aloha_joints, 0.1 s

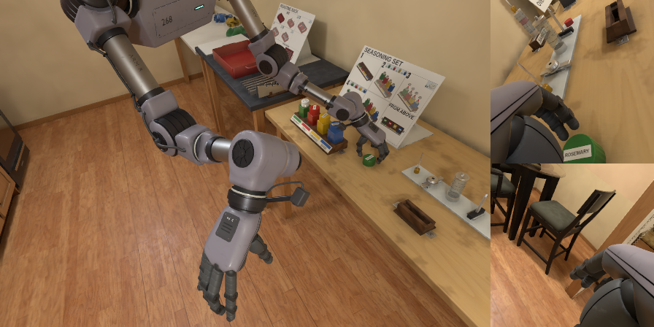R joints 31 5 74 -35 -96 85, 576 -420 323, 13 -4 -99, -2 -100 3, 96, tips 15 -12 123, 26 105 124, 5 106 125, -16 106 122, -40 102 103. L joints 18 7 48 14 -30 -10, 540 344 33, 0 0 -100, -100 0 0, 54, tips 15 -12 125, 24 -83 126, 5 -79 126, -11 -40 66, -27 -38 59. Torso joints 779. Base. Camera 778 -589 809, -53 55 -64, 79 60 -13
[0.317, 0.129, 0.833, 0.243, -0.516, -0.173, 0.56, 0.015, -0.012, 0.125, 0.024, -0.083, 0.126, 0.005, -0.079, 0.126, -0.011, -0.040, 0.066, -0.027, -0.038, 0.059, 0.544, 0.080, 1.284, -0.613, -1.667, 1.489, 1.00, 0.015, -0.012, 0.123, 0.026, 0.105, 0.124, 0.005, 0.106, 0.125, -0.016, 0.106, 0.122, -0.040, 0.102, 0.103, 0.779, 0.000, 0.000, 0.000]

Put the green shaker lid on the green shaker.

[0.333, 0.127, 0.788, 0.251, -0.488, -0.187, 0.48, 0.015, -0.016, 0.125, 0.024, -0.079, 0.126, 0.005, -0.073, 0.126, -0.011, -0.040, 0.065, -0.027, -0.038, 0.059, 0.543, 0.080, 1.285, -0.612, -1.667, 1.488, 1.00, 0.015, -0.012, 0.123, 0.026, 0.105, 0.124, 0.005, 0.106, 0.125, -0.016, 0.106, 0.122, -0.040, 0.102, 0.103, 0.779, 0.000, 0.000, 0.000]
